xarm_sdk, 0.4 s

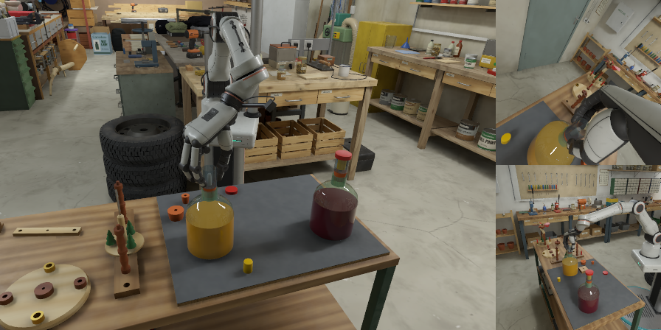R 789 104 247, 2 0 -100, 64 -77 2, 30, tips 21 39 176, 33 90 177, 9 91 177, -15 61 79, -31 60 72. Base. Camera 1564 261 690, -89 -6 -46, -9 100 3
arm.set_servo_cartesian([788.5, 103.6, 246.6, 179.1, -1.0, 40.1])
arm.set_gripper_position(189)
arm.move_thumb(20.5, 39.1, 176.1)
arm.move_index(33.2, 90.4, 177.4)
arm.move_middle(9.2, 90.9, 177.0)
arm.move_ring(-14.7, 61.3, 79.4)
arm.move_little(-31.3, 59.8, 72.2)
base.move(0.0, 0.0, 0.0)

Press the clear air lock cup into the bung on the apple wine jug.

arm.set_servo_cartesian([786.0, 103.3, 224.7, 179.5, -0.5, 40.0])
arm.set_gripper_position(91)
arm.move_thumb(25.4, 76.1, 164.1)
arm.move_index(31.2, 73.9, 172.4)
arm.move_middle(8.2, 73.9, 171.0)
arm.move_ring(-14.6, 61.6, 79.2)
arm.move_little(-30.7, 59.7, 72.3)
